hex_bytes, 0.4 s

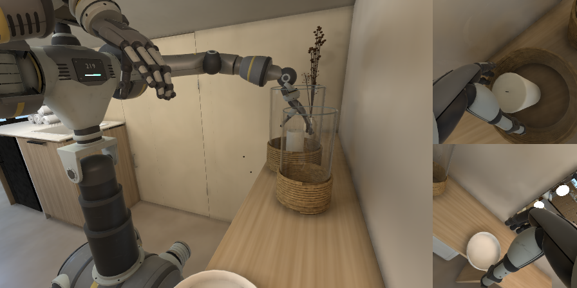R -120 21 360, 0 100 0, 91 0 -41, 81, tips 13 -10 103, 18 89 104, 3 90 105, -11 90 102, -24 88 86. L 295 222 829, -33 94 11, -90 -35 26, 81, tips 12 1 105, 21 -116 87, 3 -114 98, -12 -102 97, -29 -99 77. Camera 1285, -2 31 95, 100 6 0

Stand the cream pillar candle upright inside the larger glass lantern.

8008008008008008000008008008008008008008008008008008008008008008007FB8EB588800800800000800800800800800800800800800800800800800800800
